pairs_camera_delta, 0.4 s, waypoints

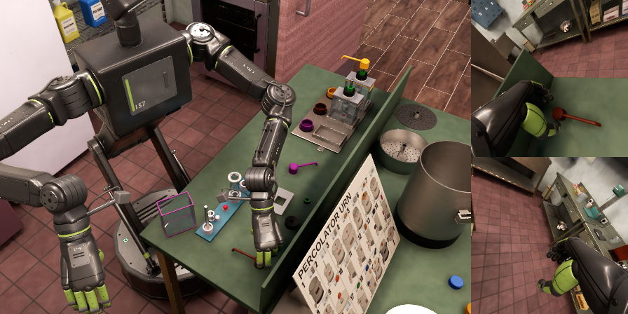R -275 273 848, 1 69 72, 30 69 -66, 50, tips 15 14 124, 21 79 125, 4 80 125, -12 80 122, -27 82 109. L 68 269 1135, 1 69 72, -17 -71 68, 48, tips 15 -15 124, 24 -78 125, 7 -79 125, -10 -40 66, -21 -40 59. Base. Camera 1066, -1 -69 -73

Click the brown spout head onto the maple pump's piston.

R: position x=+1 y=+0 z=+0 grip=+1 thumb thumb_x=+0 thumb_y=+1 thumb_z=+0 index index_x=+0 index_y=-1 index_z=+0 middle middle_x=+0 middle_y=+0 middle_z=+0 ring ring_x=+0 ring_y=+1 ring_z=+0 little little_x=+0 little_y=+0 little_z=+0 | L: position x=+1 y=+9 z=+9 grip=-13 thumb thumb_x=+1 thumb_y=-13 thumb_z=-2 index index_x=-1 index_y=+6 index_z=-1 middle middle_x=-1 middle_y=+6 middle_z=-1 ring ring_x=+0 ring_y=-1 ring_z=-1 little little_x=+0 little_y=+0 little_z=-1 | base forward=+0 left=+0 turn_left=+0.0
